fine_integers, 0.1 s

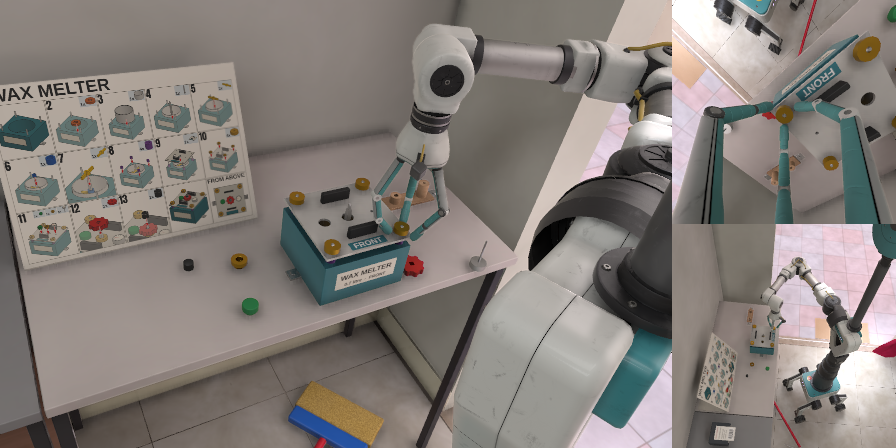R 367 -313 125, -1 0 -100, 100 -1 -1, 37, tips 0 -25 199, 21 12 199, -21 13 200. Base. Camera 0 390 753, 45 -63 -64, -74 -66 13
36675,-31273,12467,-22320,-22016,44,3694,0,-2522,19936,2111,1235,19923,-2142,1277,19979,0,0,0

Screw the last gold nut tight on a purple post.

36749,-31191,12440,-18485,-25311,56,2684,0,-2022,19936,1720,981,19910,-1642,977,19979,-11,13,1
